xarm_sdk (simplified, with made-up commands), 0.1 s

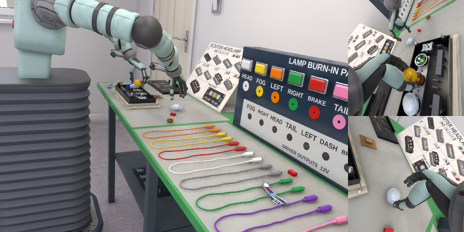R 532 -147 63, 0 0 -100, 86 51 0, 55, tips 12 6 105, 18 73 105, 3 73 106. L 414 49 81, 0 0 -100, -76 65 0, 39, tips 13 -13 105, 18 -64 105, 3 -65 105. Base. Camera 34 -1283 381, 38 87 -31, 92 -37 7
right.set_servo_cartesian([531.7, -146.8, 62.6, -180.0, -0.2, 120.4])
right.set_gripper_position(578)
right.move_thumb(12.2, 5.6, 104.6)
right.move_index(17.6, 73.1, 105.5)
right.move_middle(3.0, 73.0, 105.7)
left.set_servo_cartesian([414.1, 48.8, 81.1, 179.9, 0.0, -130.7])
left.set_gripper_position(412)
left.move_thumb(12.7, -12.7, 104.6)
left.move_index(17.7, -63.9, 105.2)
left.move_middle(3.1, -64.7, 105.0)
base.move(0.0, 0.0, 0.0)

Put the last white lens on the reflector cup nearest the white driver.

right.set_servo_cartesian([533.0, -148.0, 54.9, -180.0, -0.2, 120.4])
right.set_gripper_position(583)
right.move_thumb(12.2, 5.8, 104.6)
right.move_index(17.6, 73.3, 105.5)
right.move_middle(3.1, 73.2, 105.8)
left.set_servo_cartesian([413.2, 48.4, 74.7, 179.9, 0.0, -130.7])
left.set_gripper_position(251)
left.move_thumb(12.7, -25.8, 102.6)
left.move_index(17.4, -56.8, 104.3)
left.move_middle(3.2, -58.7, 104.0)
base.move(0.0, -0.1, 0.0)
